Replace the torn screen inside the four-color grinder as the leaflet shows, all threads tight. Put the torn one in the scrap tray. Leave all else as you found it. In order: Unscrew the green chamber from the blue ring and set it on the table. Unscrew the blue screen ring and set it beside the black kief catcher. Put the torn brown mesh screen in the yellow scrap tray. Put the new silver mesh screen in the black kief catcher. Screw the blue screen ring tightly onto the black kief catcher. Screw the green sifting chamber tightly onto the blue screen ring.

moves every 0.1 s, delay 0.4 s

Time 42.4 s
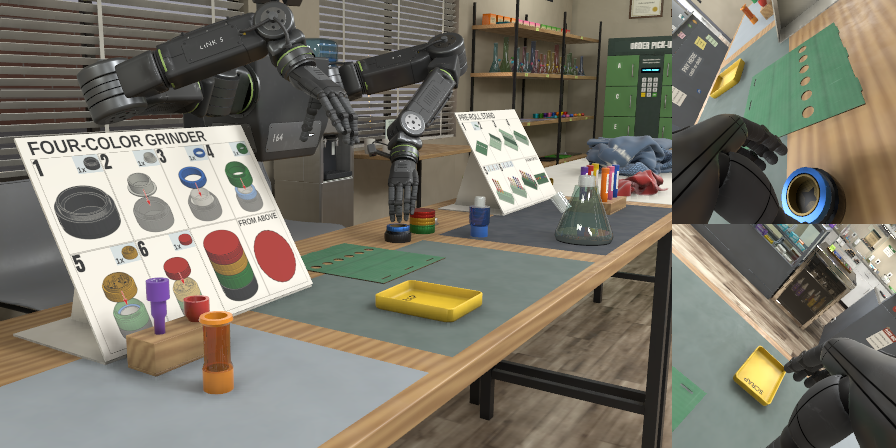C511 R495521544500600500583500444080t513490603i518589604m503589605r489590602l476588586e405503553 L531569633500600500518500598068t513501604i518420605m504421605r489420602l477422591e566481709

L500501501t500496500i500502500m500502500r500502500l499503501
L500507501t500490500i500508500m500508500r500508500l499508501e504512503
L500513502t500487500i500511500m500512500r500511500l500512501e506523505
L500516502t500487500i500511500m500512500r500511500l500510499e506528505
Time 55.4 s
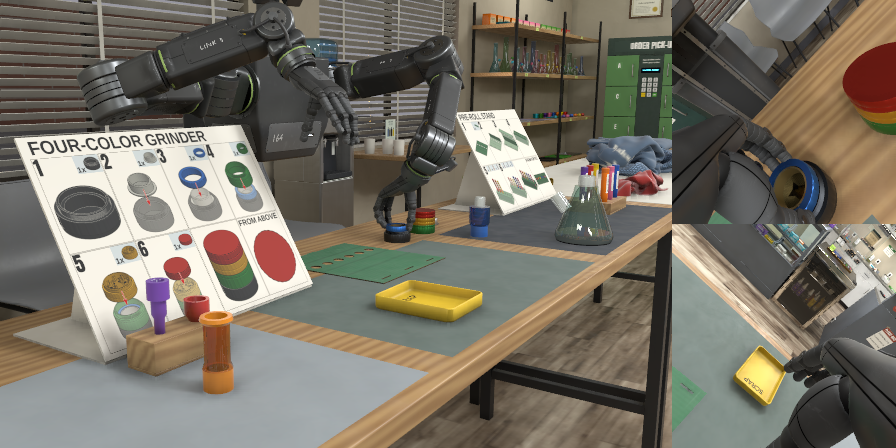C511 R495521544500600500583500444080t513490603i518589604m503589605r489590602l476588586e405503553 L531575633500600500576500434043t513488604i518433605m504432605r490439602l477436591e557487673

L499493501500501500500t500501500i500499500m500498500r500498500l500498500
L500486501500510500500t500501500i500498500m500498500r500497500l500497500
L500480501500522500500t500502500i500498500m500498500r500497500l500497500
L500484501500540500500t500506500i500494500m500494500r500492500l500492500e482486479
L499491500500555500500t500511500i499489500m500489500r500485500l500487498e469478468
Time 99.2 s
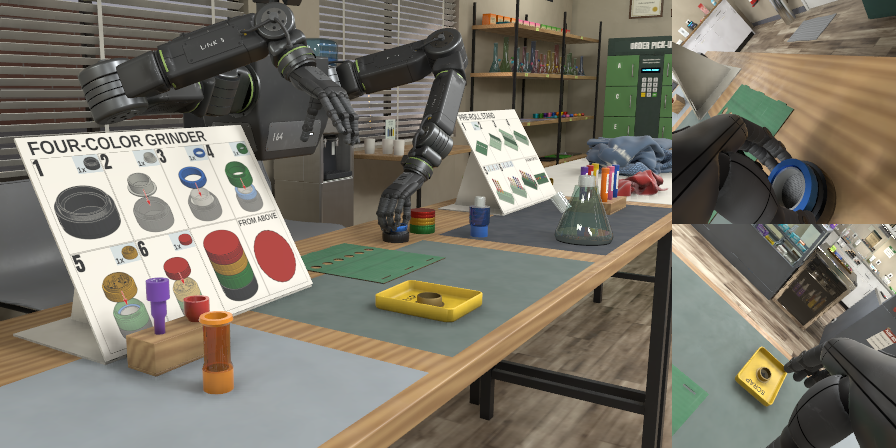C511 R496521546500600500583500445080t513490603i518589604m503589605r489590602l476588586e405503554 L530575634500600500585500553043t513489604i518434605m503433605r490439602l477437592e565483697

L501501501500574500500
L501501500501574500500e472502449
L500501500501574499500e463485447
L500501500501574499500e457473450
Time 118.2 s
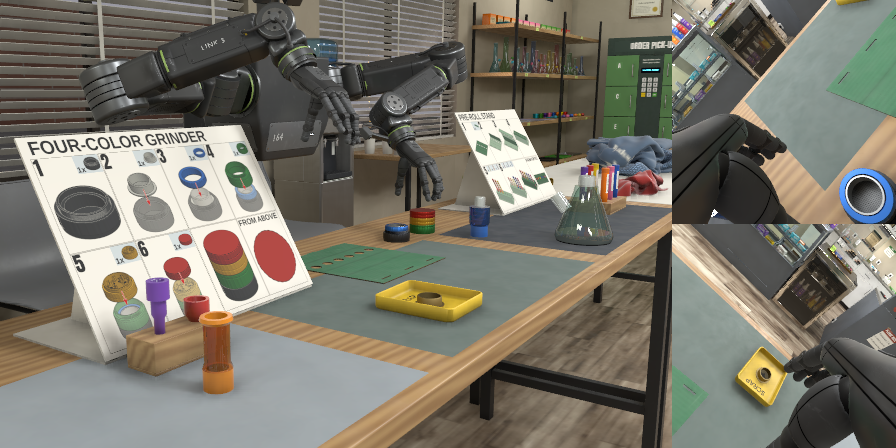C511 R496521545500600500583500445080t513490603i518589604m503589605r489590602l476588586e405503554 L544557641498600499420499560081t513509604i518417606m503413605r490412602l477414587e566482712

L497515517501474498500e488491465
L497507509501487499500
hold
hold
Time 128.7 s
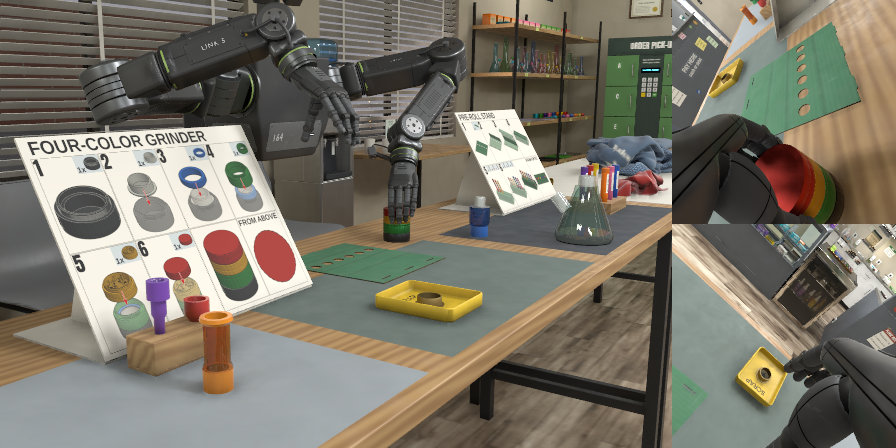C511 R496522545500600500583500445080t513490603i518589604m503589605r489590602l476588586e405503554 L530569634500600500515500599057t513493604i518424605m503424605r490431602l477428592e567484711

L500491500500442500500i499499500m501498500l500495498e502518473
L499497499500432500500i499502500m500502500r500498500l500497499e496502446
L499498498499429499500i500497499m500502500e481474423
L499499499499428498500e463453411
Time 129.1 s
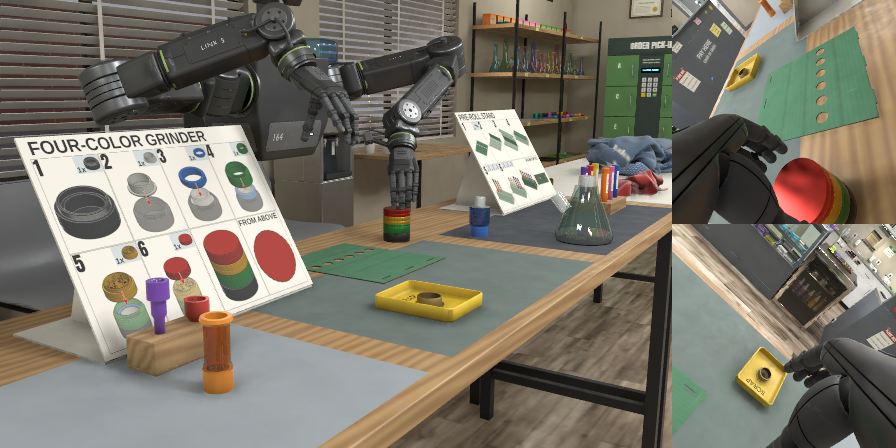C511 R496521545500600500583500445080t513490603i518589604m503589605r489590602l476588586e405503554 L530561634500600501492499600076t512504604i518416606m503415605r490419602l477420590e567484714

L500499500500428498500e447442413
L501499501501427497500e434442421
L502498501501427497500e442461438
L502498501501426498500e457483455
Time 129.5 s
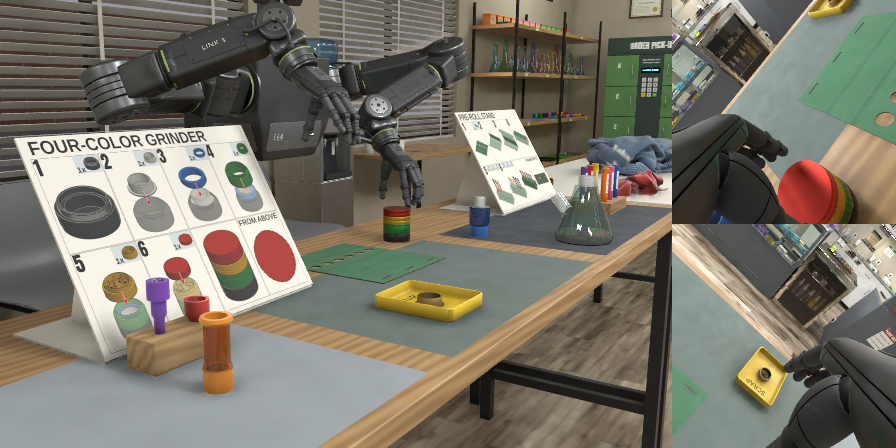C511 R496522545500600500583500444080t513490603i518589604m503589605r489590602l476588586e405503554 L530560634497600501423498563074t512505604i518419607m503417605r490417602l477417589e563480693

L501499501500427499500e470496468
L501500501500427499500e477500475
L500500501500427500500e482502481
L500499501500427500500e489503487
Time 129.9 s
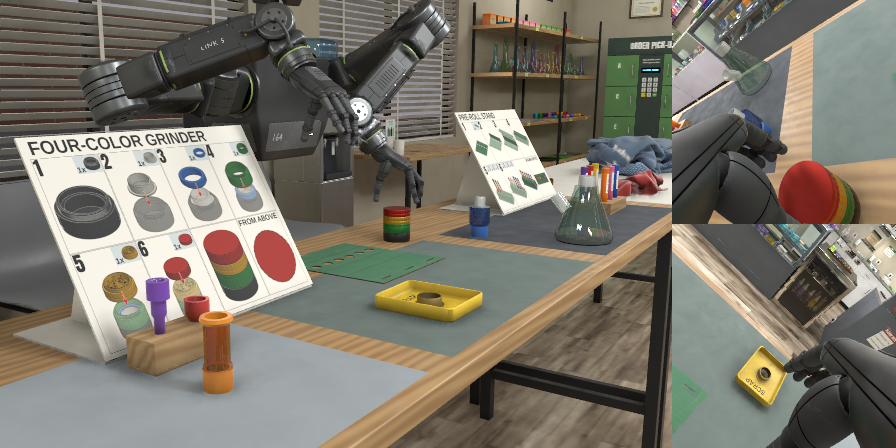C511 R495522545500600500583500444080t513490603i518589604m503589605r489590602l476588586e405503554 L531560634499600500401499483074t512505604i518418606m503417605r490417602l477418589e545465671

L500499501500427500500e497506493
L500499501500427500500
L500500501500427500500e523517512
L501500501500427501500
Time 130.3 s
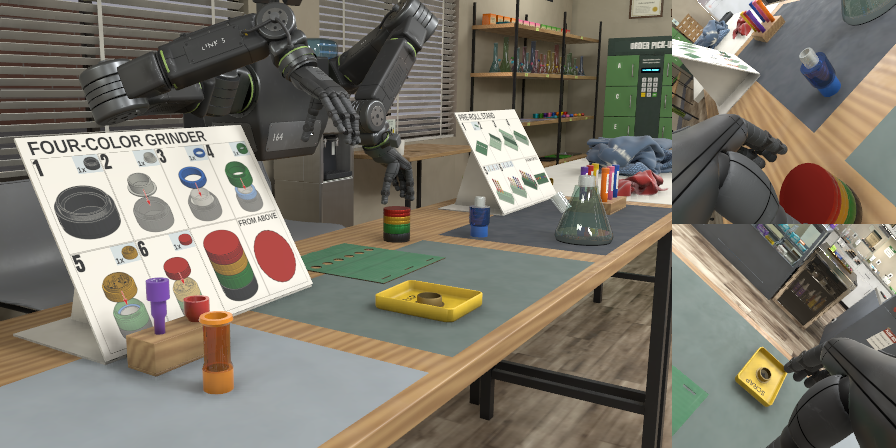C511 R496522545500600500583500445080t513490603i518589604m503589605r489590602l476588586e405503554 L531560634500600500448500414074t512505604i518418606m503417605r490417602l477418589e539465664

L501500501500427501500e537518532
L500500501500427501500e546526545
L500500502500427500500e545524554
L500500502500427500500e539519559
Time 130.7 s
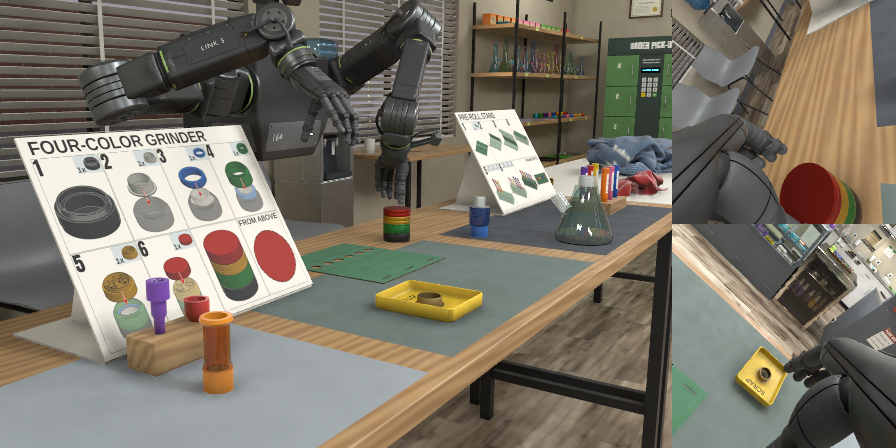C511 R496522545500600500583500445080t513490603i518589604m503589605r489590602l476588586e405503554 L531560634500600500530500405074t512505604i518418606m503417605r490417602l477418589e544469667

L501500502500427500500e530511561
L499499501499427501500
L499499501499428501500
L499499501499437501500
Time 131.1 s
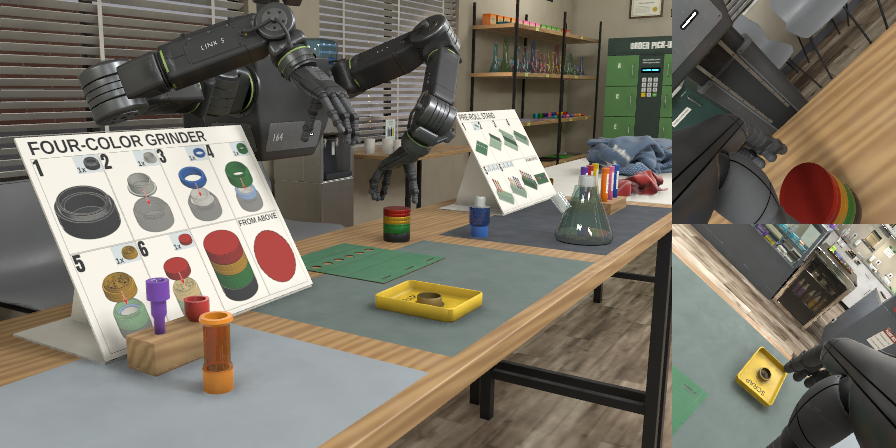C511 R496522545500600500583500445080t513490603i518589604m503589605r489590602l476588586e405503554 L531560634501600500592499460074t512505604i518418606m503417605r490417602l477418589e558476683

L500499501499450501500
L501499501498469501500
L501499501499484500500
hold
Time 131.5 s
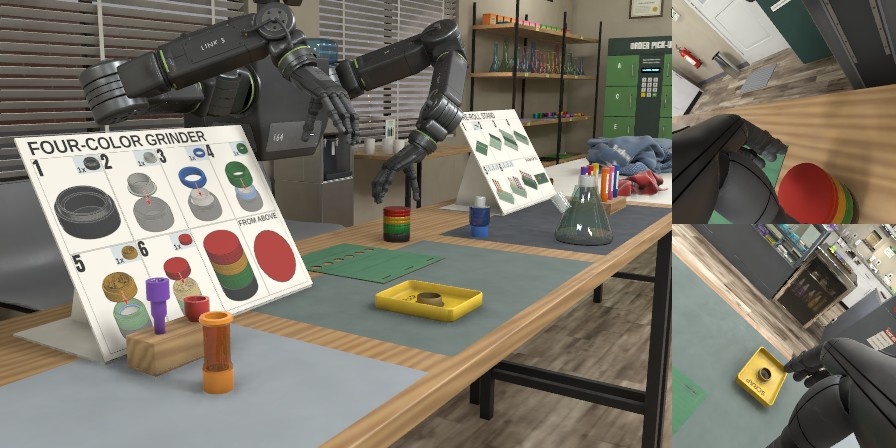C511 R496521546500600500583500445080t513490603i518589604m503589605r489590602l476588586e405503554 L530560634501600501592499540074t512505604i518418606m503417605r490417602l477418589e562473700

L500500501
hold
hold
L500508501t500494500i500500499m500506500r500505500l500505502
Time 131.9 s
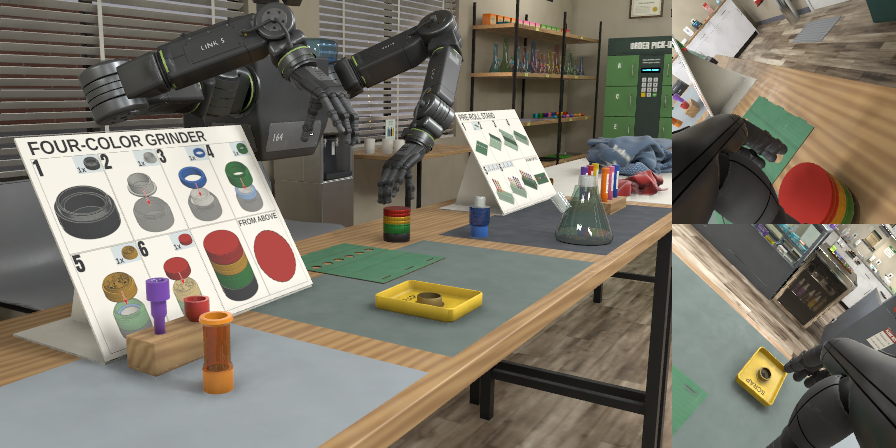C511 R496522545500600500583500445080t513490603i518589604m503589605r489590602l476588586e405503554 L531560634500600500577500564074t512505604i518418606m503417605r490417602l477418589e561469703

L499517501t500488500i500505499m500511500r500511500l500510503
L499524501t500488500i500506499m500512500r500512500l500512502
L499526501t500488500m500512500r500512500l500510500
L500522502t500495500i500507499m500504500r500505500l500504499
L500516502t500501500i500510500m500499500r500505500l500502499
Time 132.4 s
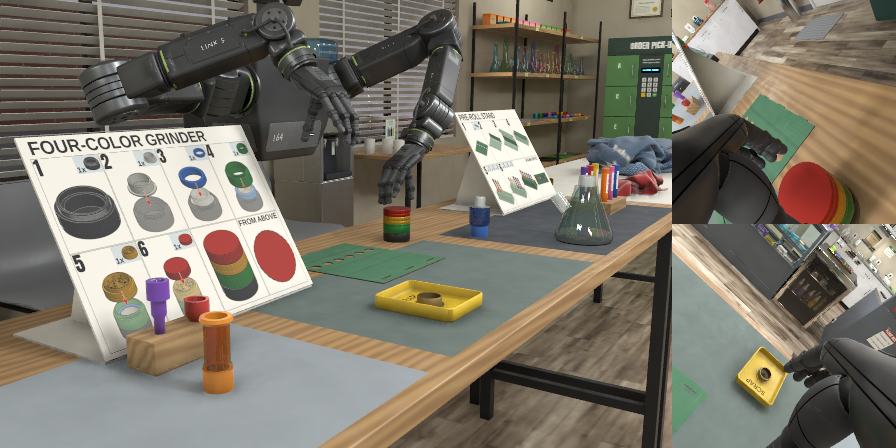C511 R496522545500600500583500445080t513490603i518589604m503589605r489590602l476588586e405503554 L531561634500600500577500564068t513501605i518420607m504421605r490420602l477422590e561470702

L500510502i500507500r500504500l500501500
Lt501490500i500502500m500504499r500499500l500497500
Lt502478498i500506500m500507499
Lt502471495i500511499m500508499
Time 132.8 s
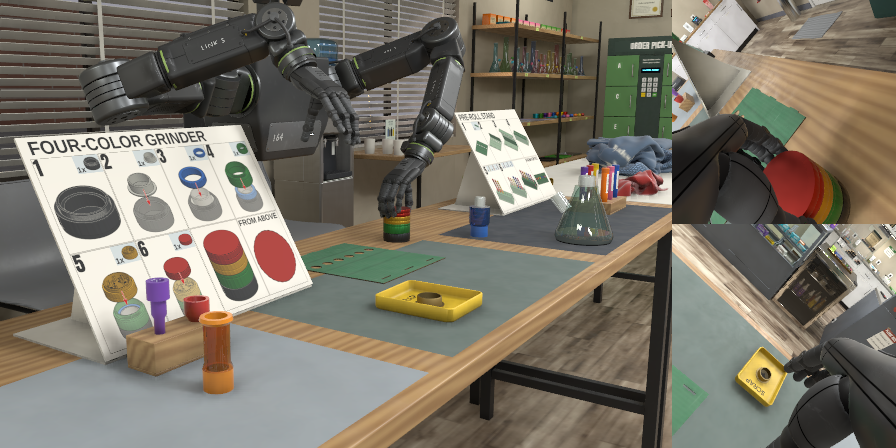C511 R496522545500600500583500445080t513490603i518589604m503589605r489590602l476588586e405503554 L530569634500600500577500564054t512494604i518427605m503428606r490433602l477433592e563475700

Li499512499m500509499r500502500
Li499514499m501511499r500504500l500501500
L499503501500502500500i499515499
L499505501500506500500
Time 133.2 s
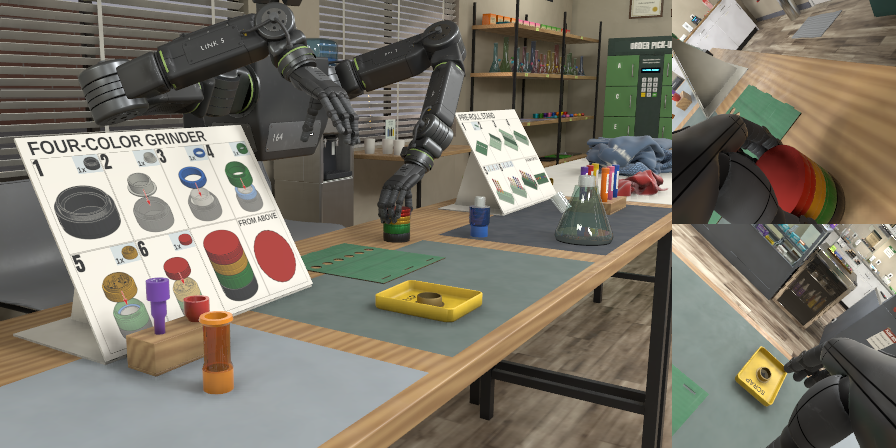C511 R496522545500600500583500445080t513490603i518589604m503589605r489590602l476588586e405503554 L531571634500600500577500564053t512493604i518427606m503428605r490433602l477431592e563476699

L500506502500516500500
L500506502500529500500t501473495r500501500
L500506502500546500500
L500506502500559500500
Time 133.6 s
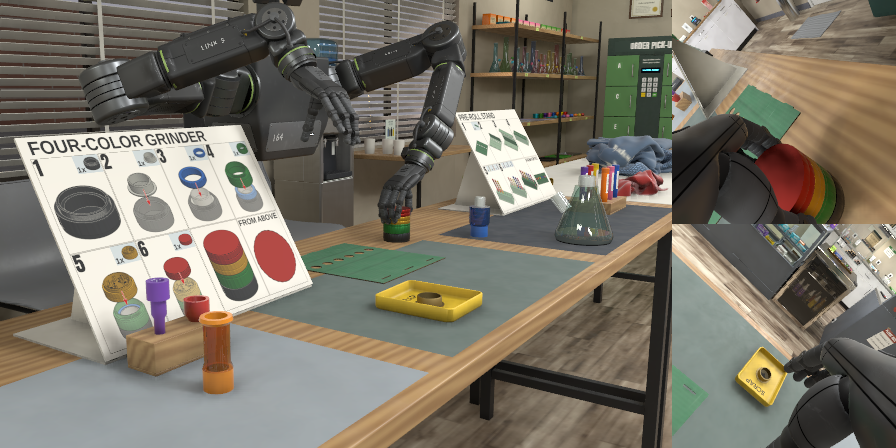C511 R496521545500600500583500445080t513490603i518589604m503589605r489590602l476588586e405503554 L530571634500600500579500562052t513492604i517428605m503428605r489434602l477432592e563477699

L501506501500568500500
L501505501501571500500
L501505501501572500500
L500505501501572500500
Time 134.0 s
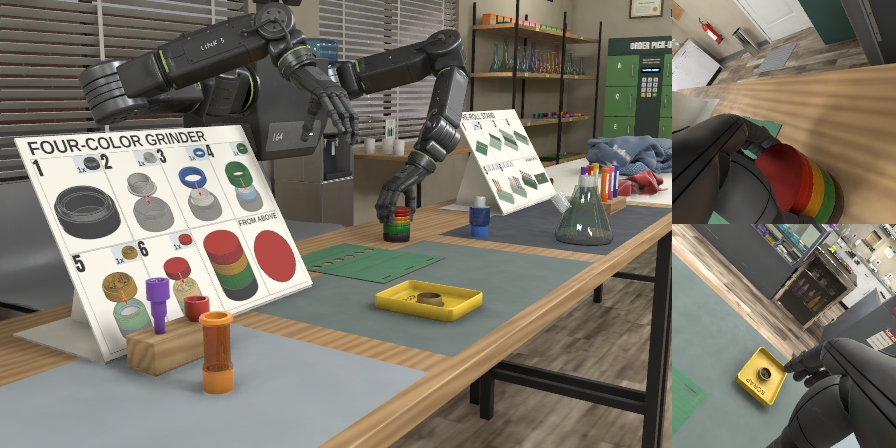C511 R496522546500600500583500444080t513490603i518589604m503589605r489590602l476588586e405503554 L531571634500600499598500521052t512492604i517428605m503428605r489434602l477432592e564483695

L500505501500572499500e470495449
L500505501500572499500e461480448
L500504501500572499500e457473452
L500504501501572499500e460476462
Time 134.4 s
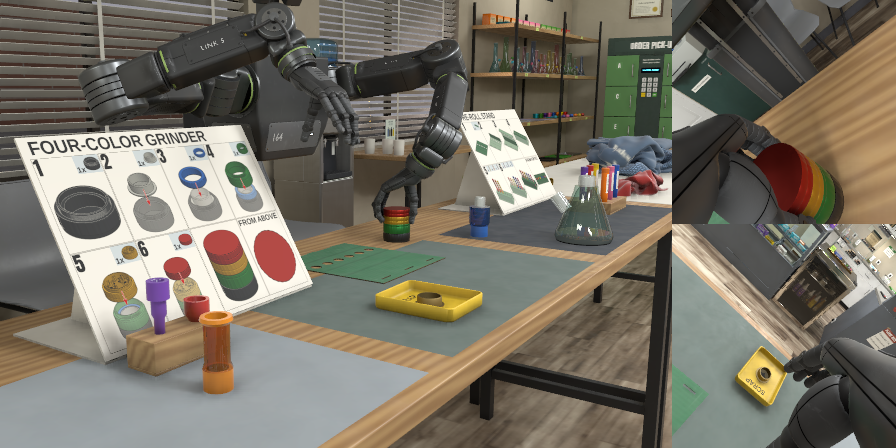C511 R496522545500600500583500444080t513490603i518589604m503589605r489590602l476588586e405503554 L531571634499600499581500442052t512492604i517428605m503428605r489434602l477432592e560489680

L500504501501572499500e469482474
L500504501501572499500e480490484
L500504501500573499500e490494493
L500504501500573500500e499496501
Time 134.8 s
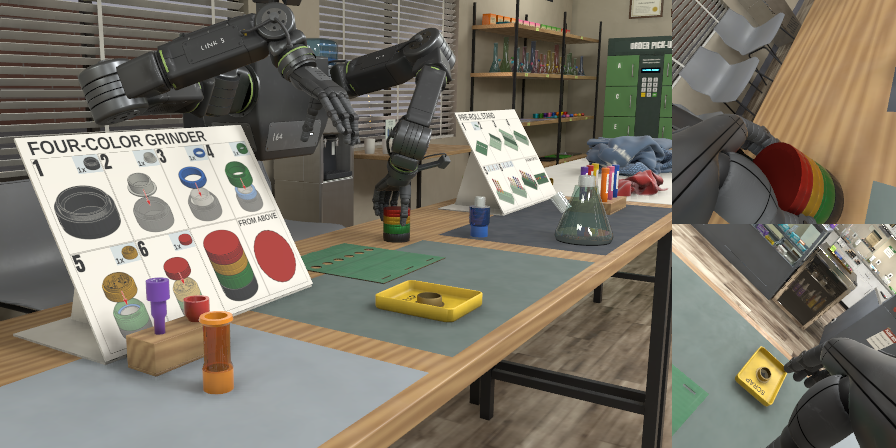C511 R495522545500600500583500445080t513490603i518589604m503589605r489590602l476588586e405503554 L531572634499600499500499400052t512492604i517428605m503428605r489434602l477432592e547481664

L499504501500572500500e508499508
L499504501500572500500e516503515
L499504501499572500500e517500519
L499504501499572500500e516493522
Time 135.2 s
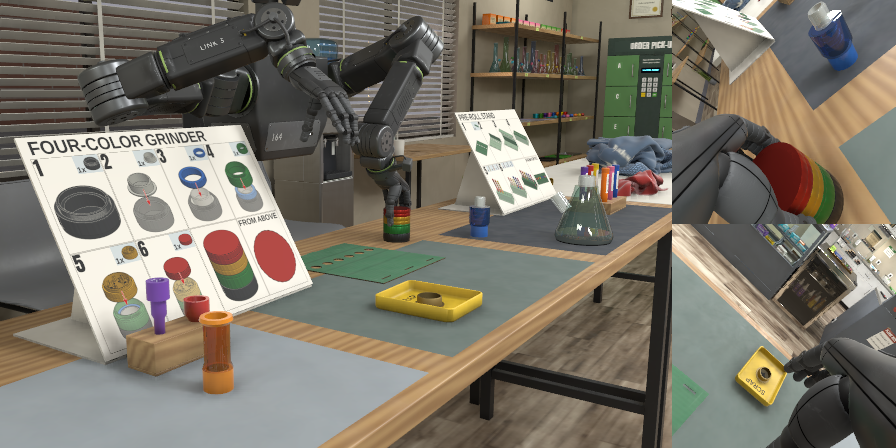C511 R495522545500600500583500445080t513490603i518589604m503589605r489590602l476588586e405503554 L531572634500600500433500426052t512493604i517428605m503429605r489435602l477432592e543477661

L499504502500572500500e519492528
L498504502500572500500e534506545
L498504503500572501500e548524567
L498504503500572501500e552539585
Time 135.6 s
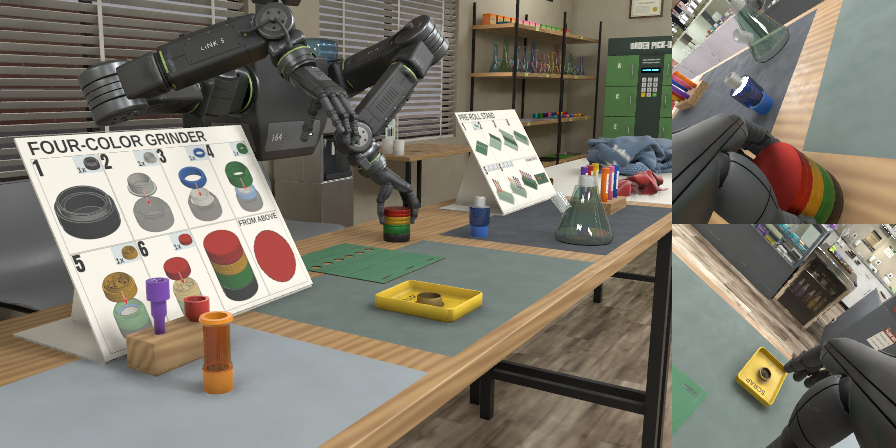C511 R496521546500600500583500445080t513490603i518589604m503589605r489590602l476588586e405503554 L531572633500600500400500501052t512493604i517428605m503429605r489435602l477432592e548475668

L499504504499572501500e543541591
L500504504499571500500e528536581
L500504503498562500500t504473495i500513499m500509499e515521558
L500503503498550500500e506507534
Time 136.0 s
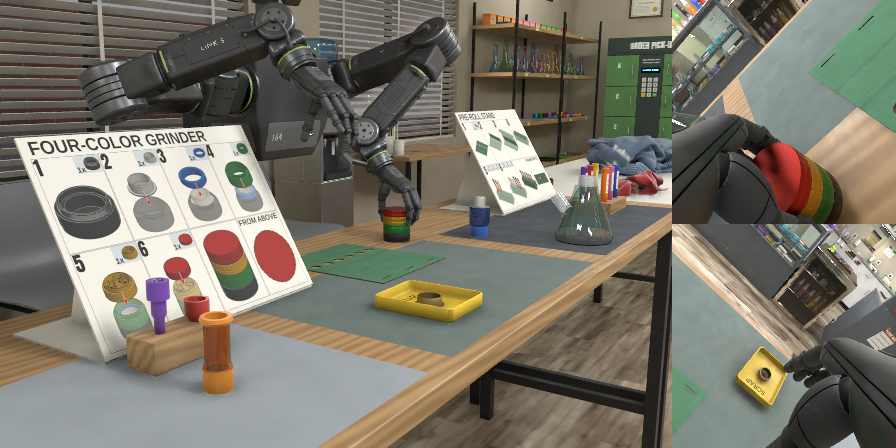C511 R496522545500600500583500445080t513490603i518589604m503589605r489590602l476588586e405503554 L530572634499600501434499575052t511493604i517428605m503428605r489434602l477432592e561479687

L500503502498531501500
hold
L500503501500505501500
hold
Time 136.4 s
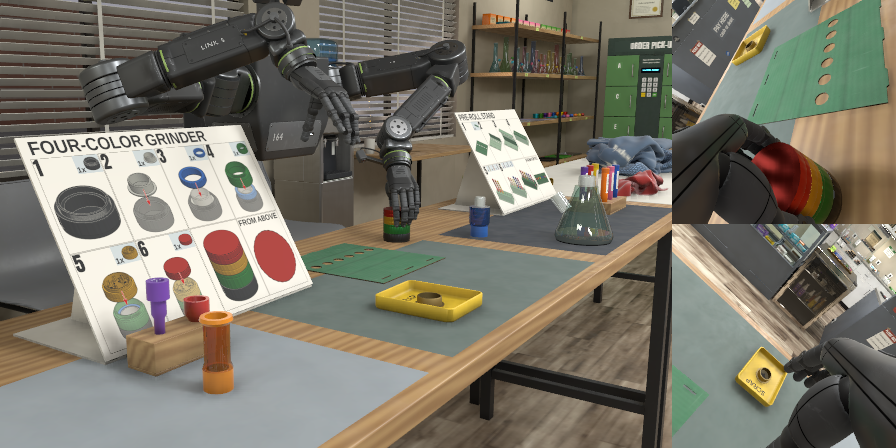C511 R496521546500600500583500445080t513490603i518589604m503589605r489590602l476588586e405503554 L530572634501600501502499600052t512492604i517427605m502428605r489434602l477432592e567486708

hold
hold
L499501501t501486499i500507500m501505500e501504501
L499498501t499500500i500501500m500501500r500499500e501504503
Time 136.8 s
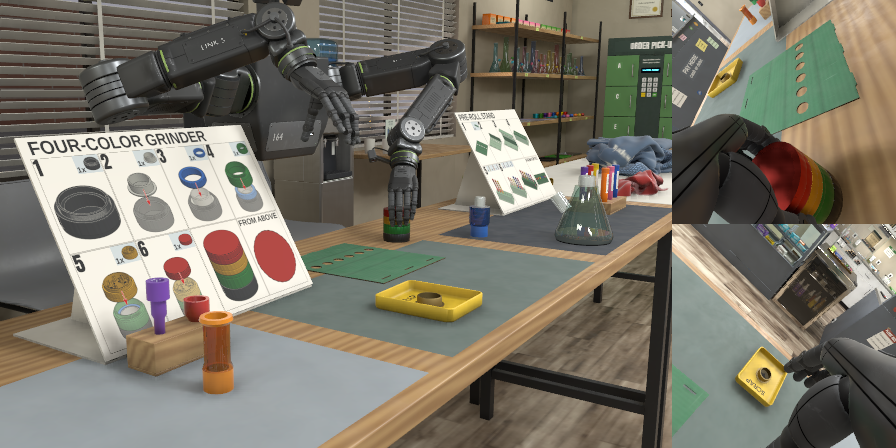C511 R496521546500600500583500445080t513490603i518589604m503589605r489590602l476588586e405503554 L530572634500600500516500599052t513492604i517427605m502428605r489434602l477432592e567485709

L499494501t500501500i500499500m500499500l500499500e501503506
L499490501t500501500i500498500m500498500r500498500l500498500e500499506
L499483502t500501500i500498500m500498500r500497500l500497500e499494508
L500477502500498500500t500502500i500497500m500497500r500497500l500497500e498491510
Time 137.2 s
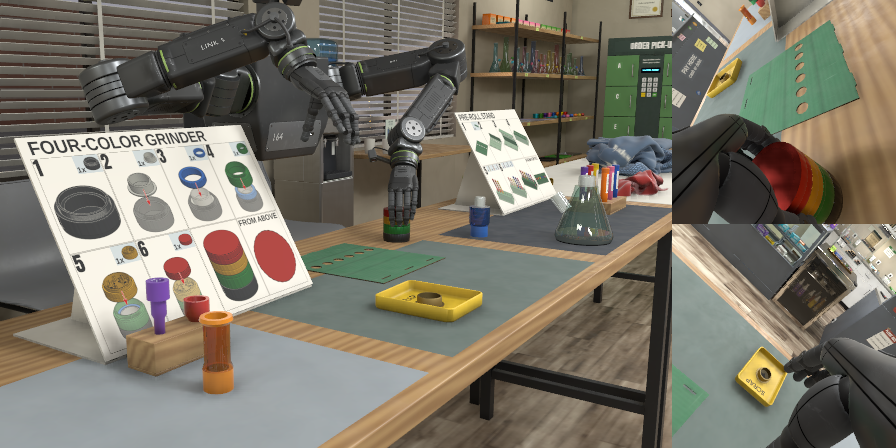C511 R496522545500600500583500445080t513490603i518589604m503589605r489590602l476588586e405503554 L530572634500600500516500599053t513493604i517427605m502427605r489434603l477432592e567486710

L500473501500489500500t500509500i500493500m500492500r500488500l500493499
L500474501500476500500t500510500i500492500m501491500r500486500l500491498
L500482500500458500500t500507500i500495500m501495500
L499491500500443500500t500502500i500499500l500495498e502518472
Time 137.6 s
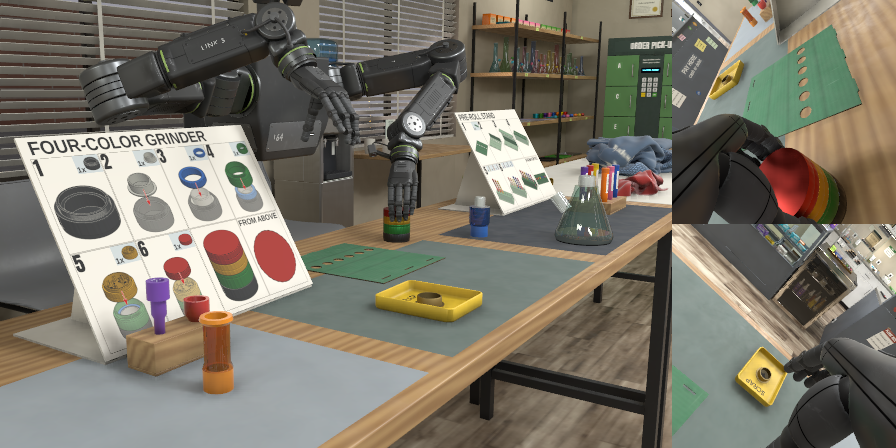C511 R496521545500600500583500445080t513490603i518589604m503589605r489590602l476588586e405503554 L530567634500600500515500599058t513495604i517424605m502425605r489431603l477428592e567484713

L499497499500433500500e496502446
L499498499499429499500e482475423
L499499499499427498500e466455411
L501499500500427497500e450444412
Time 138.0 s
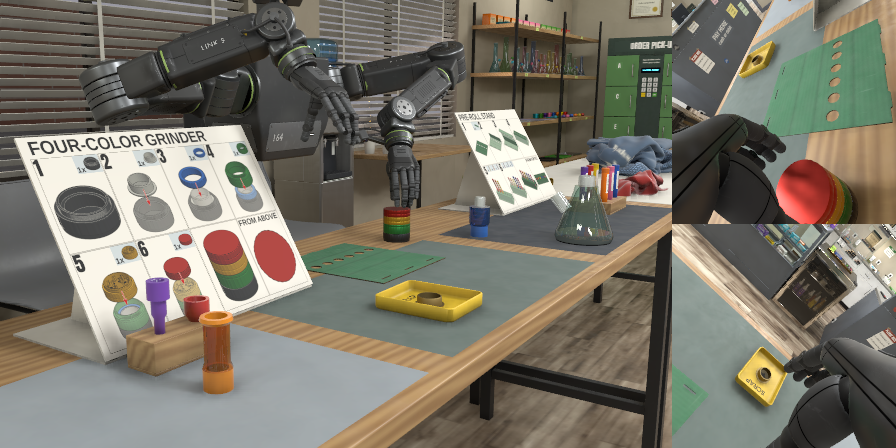C511 R496521546500600500583500445080t513490603i518589604m503589605r489590602l476588586e405503554 L530560634499600501474498597075t512505604i517417605m503417605r489417603l477419589e567488712

L502499500501427497500e439445421
L502498501501427498500e439456437
L502498501500427498500e452476453
L501498501500427499500e465490466
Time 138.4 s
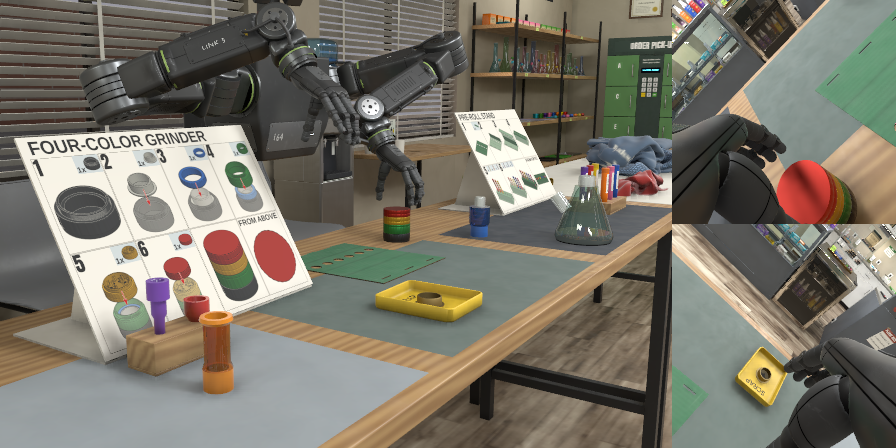C511 R496522545500600500583500444080t513490603i518589604m503589605r489590602l476588586e405503554 L530560634498600500411498546075t512504604i517417605m503417605r489417603l477417589e559477686

L501499501500427499500e475498474
L500500501501427500500e481501480
L499500501501427500500e489504487
L499499501500427500500e498507494
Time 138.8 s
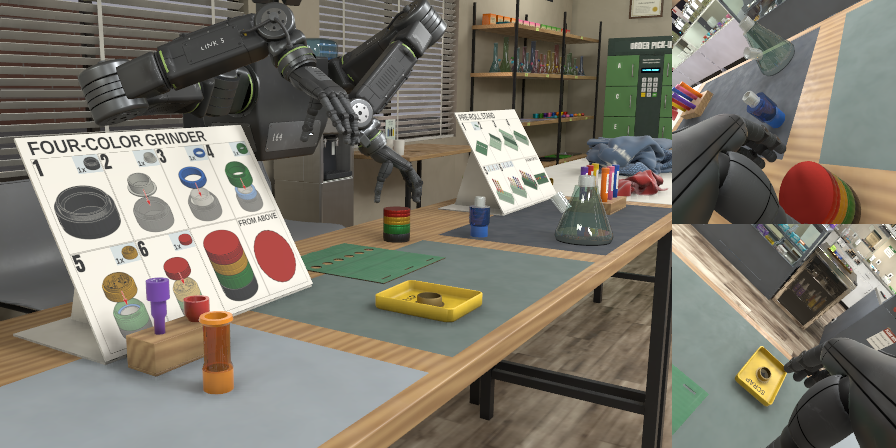C511 R496522545500600500583500444080t513490603i518589604m503589605r489590602l476588586e405503554 L531560634499600500407499463075t512504604i517417605m503417605r489417603l477417589e543466668

L500499501500427500500
L501500501500427500500e524516513
L501500501500427500500e534520523
L501500502500427500500
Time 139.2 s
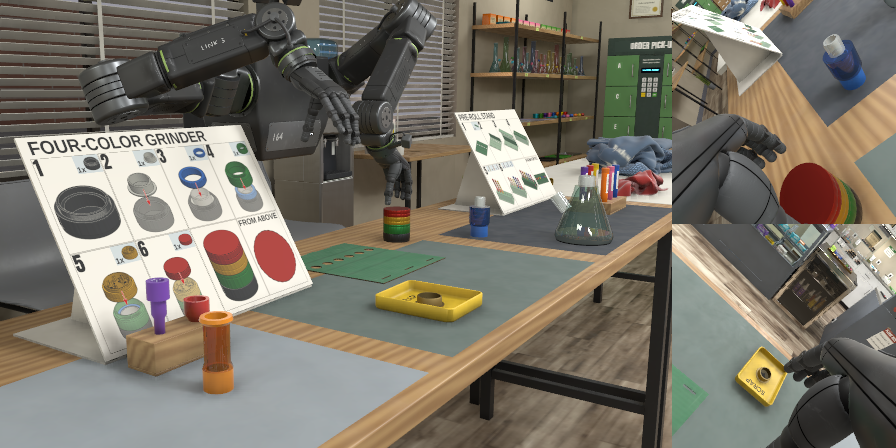C511 R496522545500600500583500444080t513490603i518589604m503589605r489590602l476588586e405503554 L531560634500600500467500406075t512504604i517417605m503417605r489417603l477417589e539466663

L500500502500427500500e543522545
L500500502500427501500e543522553
L500500502499427501500e540521560
L501500502499427501500
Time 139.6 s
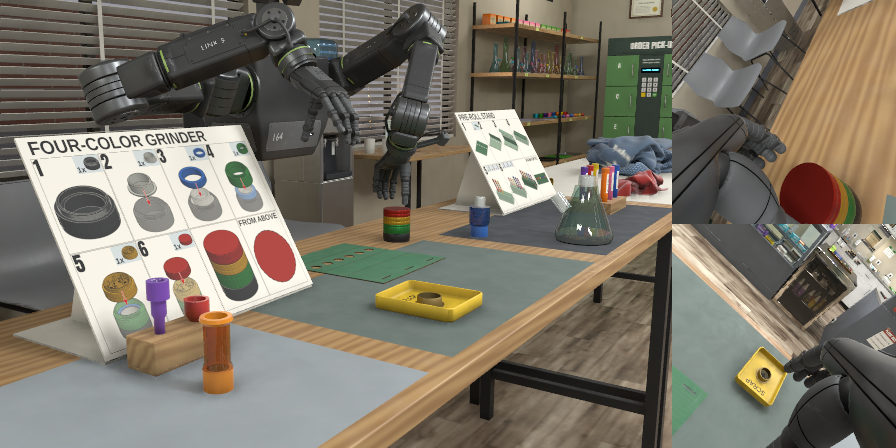C511 R496522545500600500583500445080t513490603i518589604m503589605r489590602l476588586e405503554 L531560634501600500550500413075t512504604i517417605m503417605r489417603l477417589e548471670

L500500501499427501500e521504558
L499499501500428501500
L499499500499437501500
L499499501499450501500
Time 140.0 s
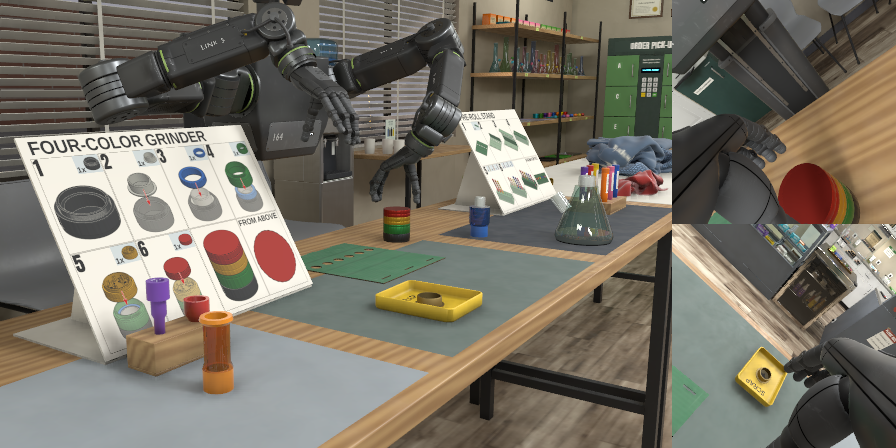C511 R496522545500600500583500445080t513490603i518589604m503589605r489590602l476588586e405503554 L531560635501600500598499480075t512504604i517417605m503417605r489417603l477417589e560476688

L500499501499468501500
hold
hold
hold
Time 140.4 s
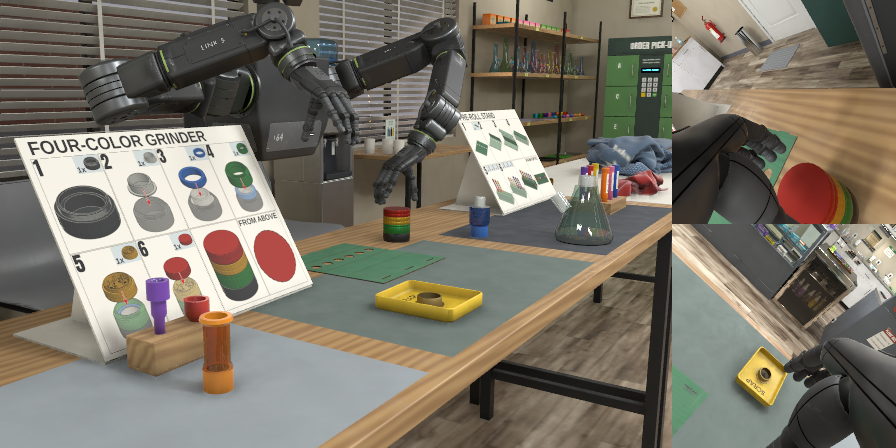C511 R496521546500600500583500445080t513490603i518589604m503589605r489590602l476588586e405503554 L530560634500600501585499552075t512504604i517417605m503417605r489417603l477417589e562472702

hold
hold
L500508501t500493500i500506500m500505500r501504500l500504502
L500517501t500488500i500512500m500511500r501510500l500510503
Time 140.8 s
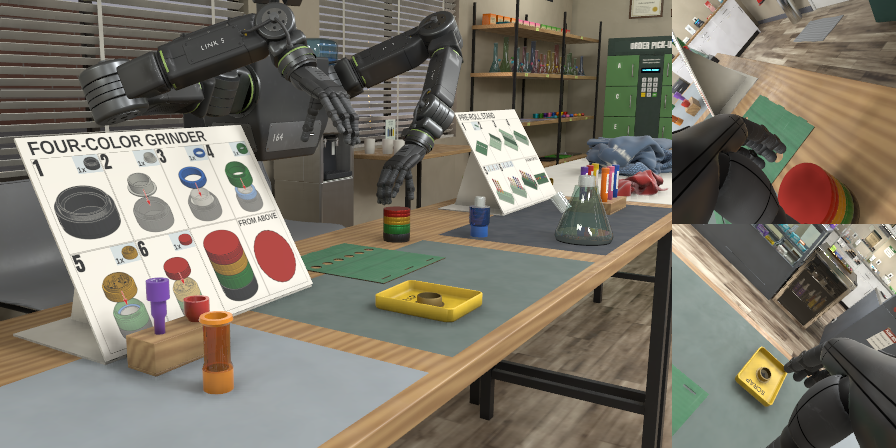C511 R496522545500600500583500445080t513490603i518589604m503589605r489590602l476588586e405503554 L530560634499600500577500564075t512504604i517417605m503417605r489417603l477417589e561470704

L500524501t500488500i500512500m500512500r500511500l500511503
L500525501t500488500i500512500m500512500r500511500l500508501
L500521502t500497500i500502500m500500499r500506500
L500517502t501490500i500505500m500500499
L500511502t501489500
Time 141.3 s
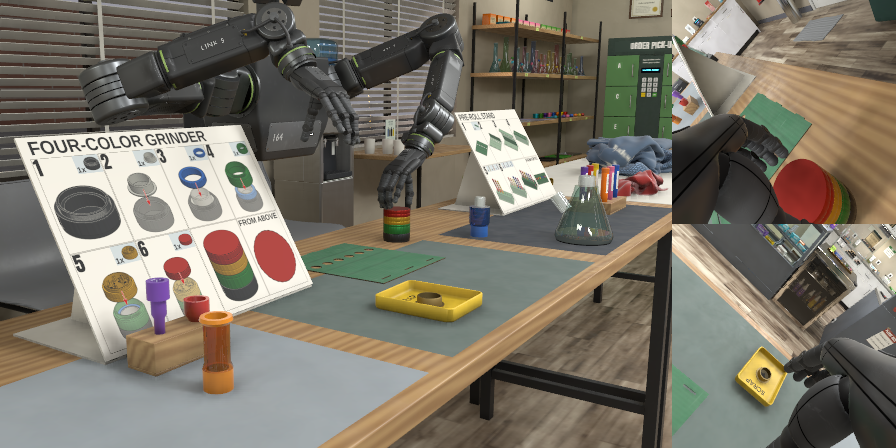C511 R496522545500600500583500445080t513490603i518589604m503589605r489590602l476588586e405503554 L530564634499600500577500563054t513494604i517427605m503427605r490426603l477427592e562473702

Lt502487499i500507500m500503500r500501500l500501500
Lt502487499i500508500m500504500
Lt502486499i500510500m500505500
L500505502500502499500t502485499
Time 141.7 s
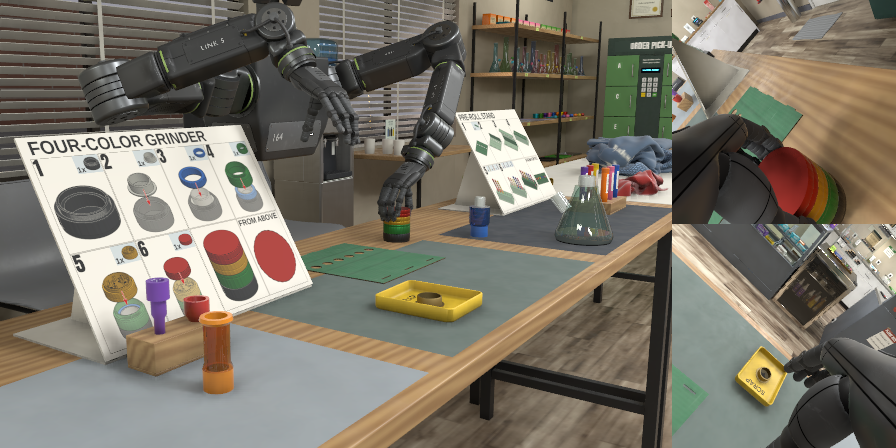C511 R496522545500600500583500445080t513490603i518589604m503589605r489590602l476588586e405503554 L530570634499600500577500564054t512493604i518427605m503427605r490432603l477430592e563477700

L500507502500506499500t502483499i499511500
L500508502500516500500t502482498m501505500
L500507502500528500500t502481498i499512499
L500506502500545500500t502480498i500513499
L500505502500558500500t501479497m501506500
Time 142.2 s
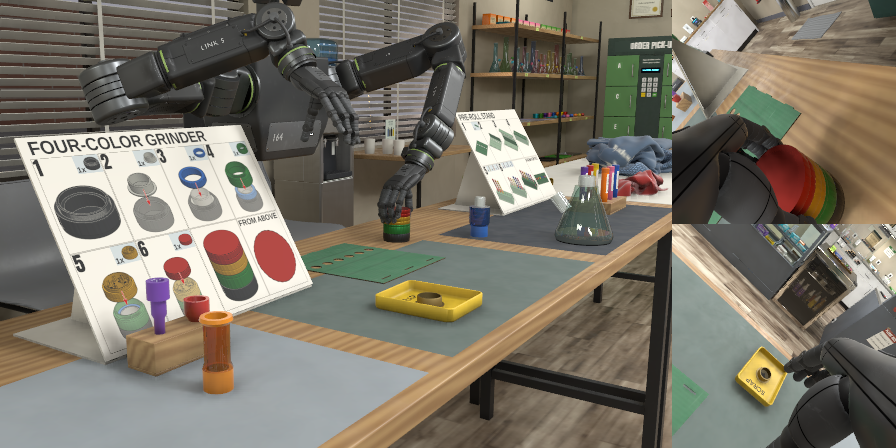C511 R496522545500600500583500445080t513490603i518589604m503589605r489590602l476588586e405503554 L530571634500600500579500562053t512493604i518427605m503427605r490432603l477431592e563477700

L501505501500567500500t502477497i500514499
L501504501500570500500
L500504501500571500500t503475496i499515499m500507499
L500504501501571500500t503474496
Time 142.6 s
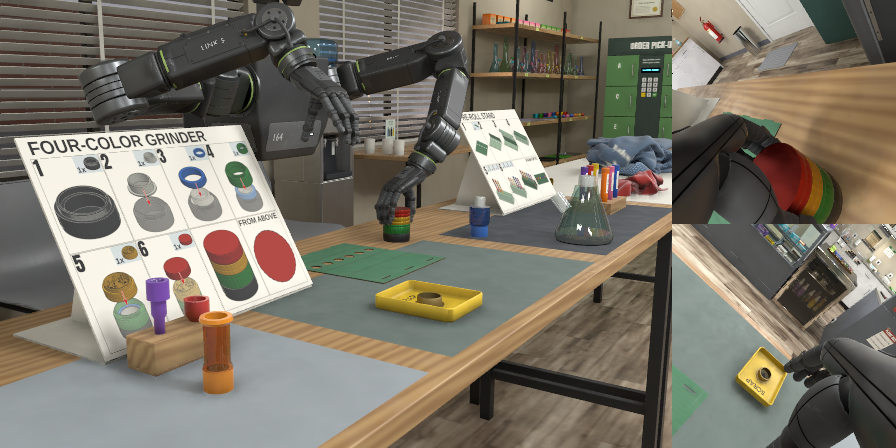C511 R496522546500600500583500445080t513490603i518589604m503589605r489590602l476588586e405503554 L531572634500600500598500522052t512492604i518428605m503427605r490432603l477431592e564484695

L500504501501571499500t503472495i500516498m500507499e471497449
L500503501501571499500e462481448
L500503501500571499500t502470494i500517499m501507500e457472451
L500503501500571499500t502468494e460474461
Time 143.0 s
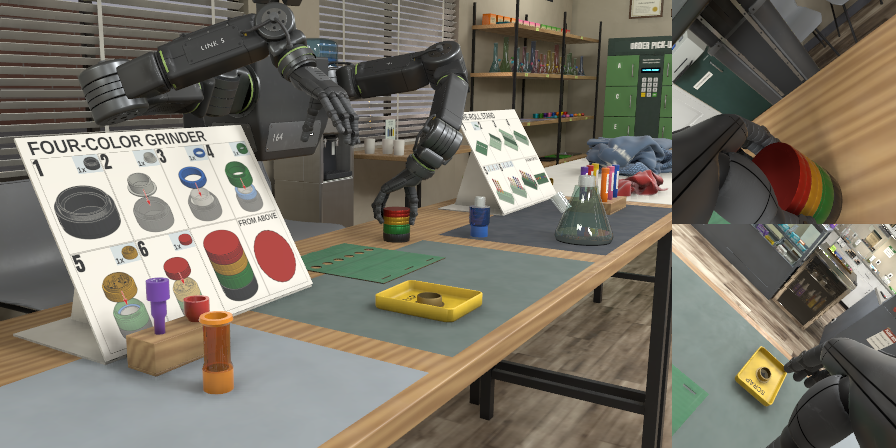C511 R496522545500600500583500444080t513490603i518589604m503589605r489590602l476588586e405503554 L531572634499600499583500444052t513493604i517428605m503428605r490432603l477431592e560489680

L500503501501571499500t501467493i499518499m501508500
L500503502501571499500i499520498e478489482
L500503502501571499500t502466492m501509499e489493492
L500503502500571500500t502464491i500521497e498495500
